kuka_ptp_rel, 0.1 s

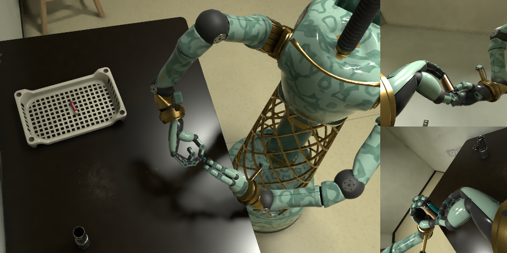R joints 135 18 -24 108 -96 70 134, 409 -166 160, -4 98 -18, 87 -5 -49, 0, tips 15 32 91, 16 44 92, 6 36 62. L joints 56 2 83 56 -119 66 44, 412 -141 166, 3 -99 17, -49 -16 -86, 49, tips 13 -8 105, 18 -69 105, 4 -70 105. Torso joints 553. Camera 872 -25 1172, -45 -18 -87, -51 86 9

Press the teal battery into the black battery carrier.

R: SET_thumb({thumb_x 0.2, thumb_y 2.5, thumb_z 0.5})
L: GRIP(34.0)
